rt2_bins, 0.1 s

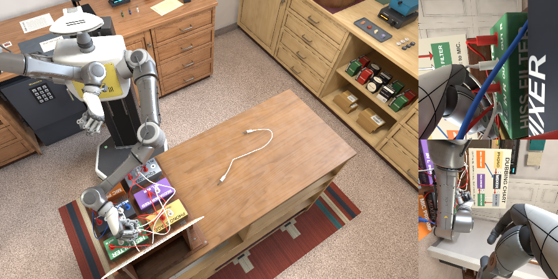R 477 13 350, 47 -66 -58, 81 59 0, 12, tips 16 31 122, 18 71 124, 6 47 80, -11 44 71. L 803 170 71, 6 83 -56, -100 1 -8, 0, tips 18 -39 121, 19 -63 123, 7 -47 73, -11 -45 65. Base. Camera 1192 389 1288, -55 9 -83, 14 99 2

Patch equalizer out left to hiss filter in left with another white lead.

0 129 131 126 128 128 136 226 128 128 128 128 128 128 128 128 128 128 128 128 128 128 130 128 128 128 223 128 130 128 128 126 128 128 128 129 128 129 129 128 128 128
